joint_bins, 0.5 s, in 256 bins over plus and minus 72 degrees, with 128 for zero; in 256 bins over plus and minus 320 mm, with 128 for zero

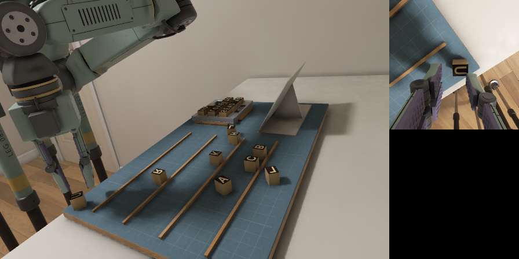R joints -25 109 77 131 -112 -88 -61, 470 -237 73, 1 1 -100, -73 -68 -2, 30. Torso joints 583. Base. Camera 844 -506 295, -40 83 -39, 92 36 -16

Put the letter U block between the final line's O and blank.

132 126 128 127 129 126 123 64 128 128 128 128
